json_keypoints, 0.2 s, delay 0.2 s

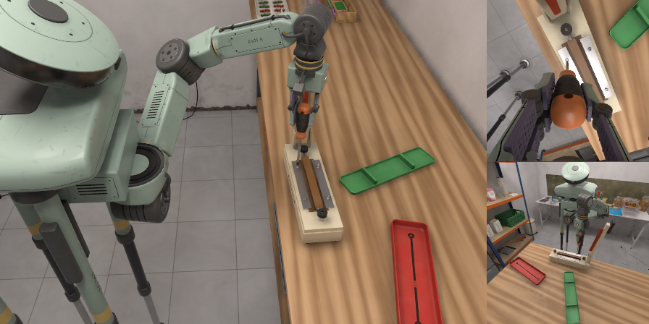R 616 194 244, 0 0 -100, 91 -42 0, 31. Base. Camera 438 -662 889, 2 73 -68, 100 -4 -1
{"arm": {"points": [616.4, 194.2, 364.0, 593.0, 204.7, 244.0, 639.3, 183.6, 243.9]}, "base": [0.0, 0.0, 0.000]}

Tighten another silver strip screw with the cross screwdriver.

{"arm": {"points": [615.7, 195.2, 360.3, 595.8, 189.5, 240.3, 635.9, 201.0, 240.4]}}
